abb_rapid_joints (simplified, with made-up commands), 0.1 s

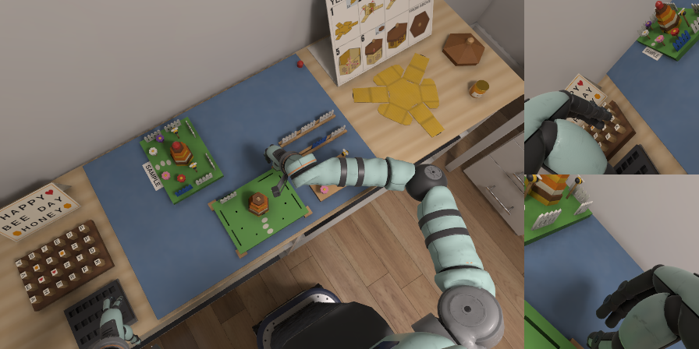R joints 67 46 -59 94 62 -83 87, 604 -143 106, 5 1 -100, 100 0 5, 13, tips 13 26 105, 19 52 106, 6 52 105. L joints 17 122 -12 130 97 -49 65, 419 353 251, 0 0 -100, -100 0 0, 81, tips 13 10 103, 18 -89 104, 3 -89 105. Torso joints 243. Base. Camera 304 80 1098, 27 -17 -95, -52 -85 0
T_ROB_R: MoveAbsJ [67.1,46.4,-59.5,93.6,62.5,-82.9,87.4], v10, fine, tool0;
T_ROB_R: g_MoveTo 13.5;
T_ROB_R: Set_thumb [13.3,26.1,104.8];
T_ROB_R: Set_index [19.4,52.2,105.5];
T_ROB_R: Set_middle [5.7,52.3,105.1];
T_ROB_L: MoveAbsJ [17.2,122.3,-11.9,129.8,97.3,-48.6,65.1], v10, fine, tool0;
T_ROB_L: g_MoveTo 80.6;
T_ROB_L: Set_thumb [12.7,10.3,103.3];
T_ROB_L: Set_index [17.8,-89.0,104.3];
T_ROB_L: Set_middle [3.4,-89.5,105.3];
Set_torso [243.5];
Set_base [0.0,0.0,0.0];

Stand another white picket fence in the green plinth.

T_ROB_R: MoveAbsJ [64.4,53.3,-57.4,94.7,64.8,-78.1,80.6], v300, fine, tool0;
T_ROB_R: Set_thumb [13.1,25.7,104.7];
T_ROB_L: MoveAbsJ [17.1,122.3,-11.8,129.8,97.3,-48.7,65.1], v10, fine, tool0;
